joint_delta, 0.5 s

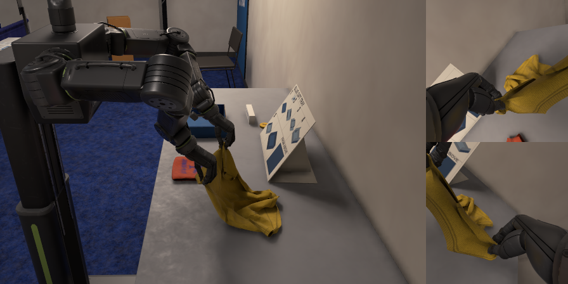R joints 101 25 -137 125 34 -69 129, 437 -105 195, 0 -1 -100, 99 -12 0, 1, tips 13 30 106, 18 43 106, 1 44 105, -10 38 102, -23 40 92. L joints 83 40 -111 112 34 -56 81, 503 95 199, 0 0 -100, -97 25 0, 0, tips 14 -34 105, 18 -46 107, 3 -45 105, -10 -38 102, -23 -40 92. Torso joints 873. Base. Camera 434 -1044 808, 2 89 -46, 100 -2 1

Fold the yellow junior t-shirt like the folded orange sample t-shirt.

R529622601452571563255499t506543474i497477488m504489494r500501500l500501500 L568462543455601460475500t504460474i497524487m501510495r500500500l500500500 B500500500
